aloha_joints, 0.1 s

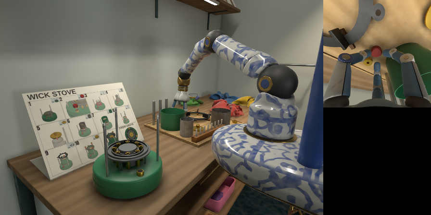R joints 26 59 -5 67 12 58 -130, 580 -253 45, 0 11 -99, -9 99 11, 33, tips 0 -24 147, 21 12 147, -21 12 147. Torso joints 574. Base. Camera -51 717 394, 60 -76 -25, -78 -63 1
[0.450, 1.034, -0.083, 1.166, 0.202, 1.004, -2.271, 0.23, 0.000, -0.024, 0.147, 0.021, 0.012, 0.147, -0.021, 0.012, 0.147, 0.574, 0.000, 0.000, 0.000]

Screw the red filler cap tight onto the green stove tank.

[0.459, 1.053, -0.077, 1.178, 0.205, 0.970, -2.278, 0.17, 0.000, -0.020, 0.147, 0.016, 0.009, 0.147, -0.016, 0.009, 0.147, 0.574, 0.000, 0.000, 0.000]
